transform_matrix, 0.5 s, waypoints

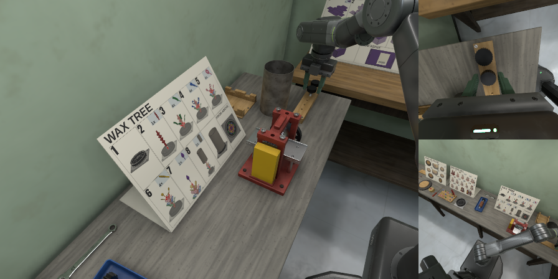R 475 -568 59, 0 0 -100, -100 8 0, 44. Camera 326 355 626, 42 -59 -69, -84 -54 -5
matrix: -0.084 -0.996 0.005 0.475 -0.996 0.084 0.001 -0.568 -0.002 -0.004 -1.000 0.059; gripper: 0.044

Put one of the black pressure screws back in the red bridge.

matrix: -0.088 -0.996 -0.002 0.475 -0.996 0.088 -0.001 -0.568 0.001 0.002 -1.000 0.067; gripper: 0.024
